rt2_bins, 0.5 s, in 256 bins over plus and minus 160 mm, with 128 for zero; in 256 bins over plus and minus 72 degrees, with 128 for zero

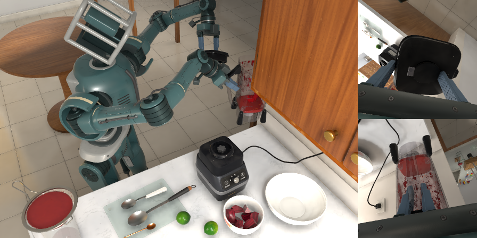R 524 131 341, 65 32 -69, -44 90 1, 16. L 361 378 332, 19 -53 -83, 49 78 -39, 90. Base. Camera 663 -986 1165, -24 71 -67, 95 30 -3

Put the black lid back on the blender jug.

0 142 141 60 128 127 126 255 153 108 128 143 126 113 94 128 128 128
